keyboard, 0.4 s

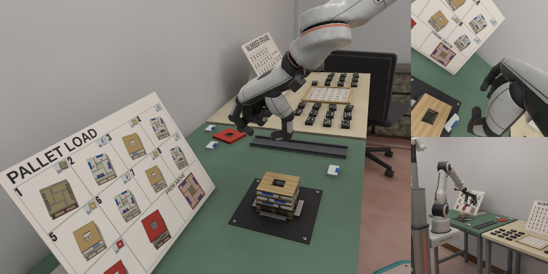R 114 337 695, 10 98 16, -84 -1 55, 26, tips 24 34 155, 24 100 156, 9 62 106, -14 57 94, -30 56 84. Base. Camera 483, -4 42 91, 100 9 0

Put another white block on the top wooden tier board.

> d2 f5 w2 i2 q26 x1
